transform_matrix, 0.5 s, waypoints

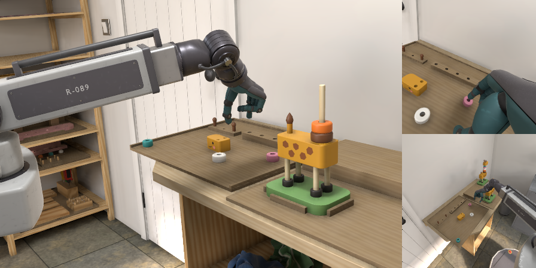R 644 18 154, -7 32 -94, 98 21 0, 30, tips 15 14 122, 15 82 123, 6 36 86, -8 31 78, -18 32 70. Base. Camera 102 -1016 447, 37 89 -27, 91 -40 -6
matrix: -0.199 0.978 -0.067 0.644 0.923 0.210 0.323 0.018 0.329 0.003 -0.944 0.154; gripper: 0.030; thumb: 0.015 0.014 0.122; index: 0.015 0.082 0.123; middle: 0.006 0.036 0.086; ring: -0.008 0.031 0.078; little: -0.018 0.032 0.070
base: 0.000 0.000 0.000

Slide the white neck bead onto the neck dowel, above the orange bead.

matrix: -0.405 0.905 -0.128 0.628 0.863 0.424 0.275 0.113 0.303 0.001 -0.953 0.062; thumb: 0.015 0.013 0.122; index: 0.015 0.081 0.123; ring: -0.009 0.031 0.077
